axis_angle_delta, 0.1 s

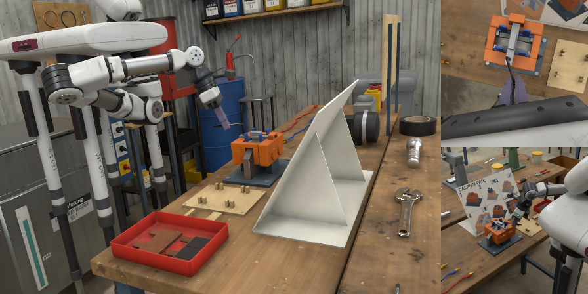R 574 -24 156, 34 13 -93, 41 -91 2, 5. Base. Camera 1108 -961 400, -49 82 -28, 87 49 -11

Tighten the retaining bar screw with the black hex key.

position: -0.7 1.6 -0.1; rotation: 0.04 0.03 -1.00 15.5; gripper: 0.0
base: 0.0 0.0 0.0
